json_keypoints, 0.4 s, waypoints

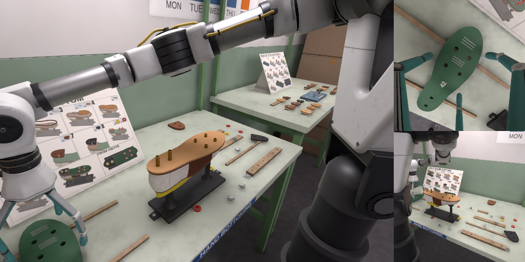R 607 55 38, 0 0 -100, -50 -86 0, 134, tips 0 -74 200, 64 37 200, -64 37 200. Base. Camera 257 318 482, 10 -89 -45, -99 -14 5
{"arm": {"points": [607.0, 56.0, 158.3, 645.9, 122.2, 38.0, 567.9, -11.2, 38.6], "thumb": [0.0, -73.8, 199.8], "index": [63.8, 36.5, 200.0], "middle": [-63.8, 36.7, 199.9]}, "base": [0.0, 0.0, 0.000]}

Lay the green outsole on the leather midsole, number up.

{"arm": {"points": [606.5, 53.9, 132.9, 645.8, 120.7, 12.9, 567.4, -13.0, 12.9], "thumb": [0.0, -74.0, 199.8], "index": [64.1, 36.7, 200.0], "middle": [-64.2, 36.7, 199.8]}}
